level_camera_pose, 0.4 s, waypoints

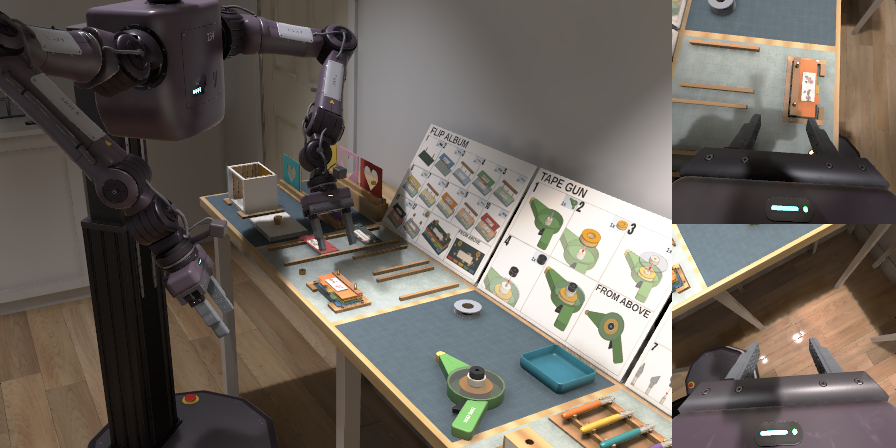R -191 625 1117, 50 87 2, 4 0 -100, 71. L 3 684 1570, 24 86 -45, -88 0 -47, 65. Camera 771, 0 38 93, 100 0 0
R452656529550587502504500400071 L501671643524586455412500453065

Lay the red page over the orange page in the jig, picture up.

L490672681523588459413500451068
